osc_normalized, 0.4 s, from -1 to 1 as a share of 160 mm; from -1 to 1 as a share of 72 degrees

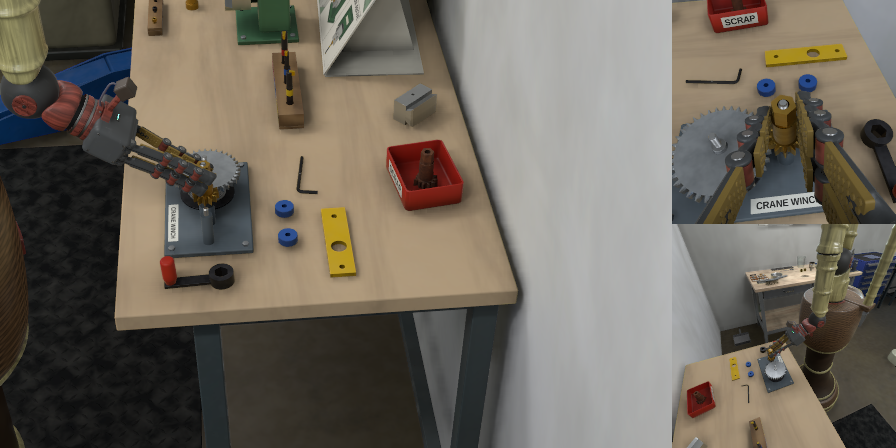R 482 -7 109, 75 -35 -56, -42 -91 1, 22. Camera 69 -1293 1181, 34 67 -66, 90 -44 1

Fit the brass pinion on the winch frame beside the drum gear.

[-0.001, -0.001, -0.056, 0.000, 0.000, 0.000, 0.80]
